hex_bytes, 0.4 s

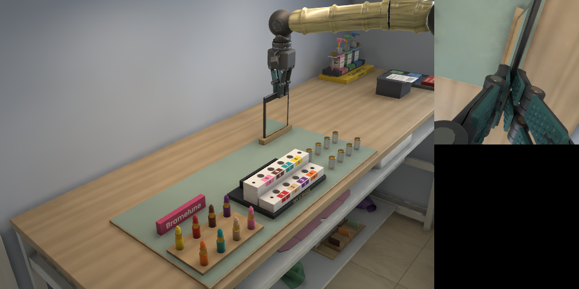R 198 485 1383, 0 100 0, -72 0 69, 6. Base. Camera 1519, -2 44 90, 100 5 0

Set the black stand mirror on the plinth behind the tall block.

7FC7FC717800800800FFF800800800
